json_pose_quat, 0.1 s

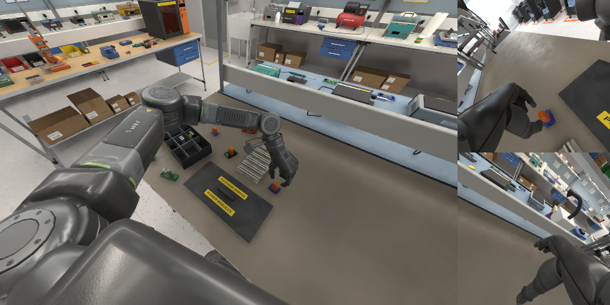R 381 -418 1175, 0 0 -100, 88 -48 0, 96, tips 15 -12 123, 21 106 124, 4 106 125, -13 107 122, -28 104 102. L 404 -20 924, -1 -2 -100, 40 91 -2, 17, tips 15 -25 125, 16 -69 125, 6 -43 74, -10 -40 66, -21 -39 60. Base. Head 23 49. Camera 70 29 1422, 59 26 -76, 40 -92 -1
{"right": {"position": [0.381, -0.418, 1.175], "rotation": [0.001, -0.859, -0.512, -0.002], "gripper": 0.096, "thumb": [0.015, -0.012, 0.123], "index": [0.021, 0.106, 0.124], "middle": [0.004, 0.106, 0.125], "ring": [-0.013, 0.107, 0.122], "little": [-0.028, 0.104, 0.102]}, "left": {"position": [0.404, -0.020, 0.924], "rotation": [0.003, -0.207, -0.978, 0.009], "gripper": 0.017, "thumb": [0.015, -0.025, 0.125], "index": [0.016, -0.069, 0.125], "middle": [0.006, -0.043, 0.074], "ring": [-0.010, -0.040, 0.066], "little": [-0.021, -0.039, 0.060]}, "base": [0.000, 0.000, 0.000], "head": [0.410, 0.855]}

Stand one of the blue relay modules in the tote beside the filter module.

{"right": {"position": [0.381, -0.418, 1.174]}, "left": {"position": [0.404, -0.021, 0.922], "gripper": 0.016, "index": [0.015, -0.069, 0.125], "little": [-0.021, -0.039, 0.059]}}
